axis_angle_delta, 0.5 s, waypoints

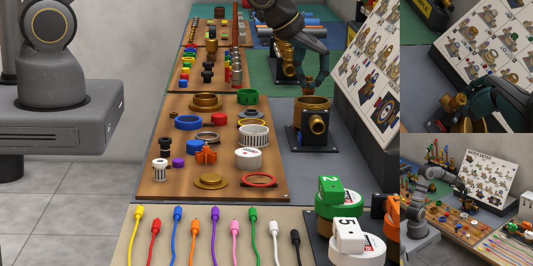R 573 58 921, -2 2 -100, 99 11 -2, 8, tips 10 28 104, 20 56 105, 4 42 104. Base. Camera 389 -1261 1264, -3 95 -32, 100 3 0

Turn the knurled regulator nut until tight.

position: -0.1 0.5 0.1; rotation: -0.05 0.04 -1.00 18.4; gripper: 0.0; thumb: 0.7 1.7 -0.6; index: -0.1 -1.0 -0.3; middle: 0.1 -0.6 -0.3
base: 0.0 0.0 0.0
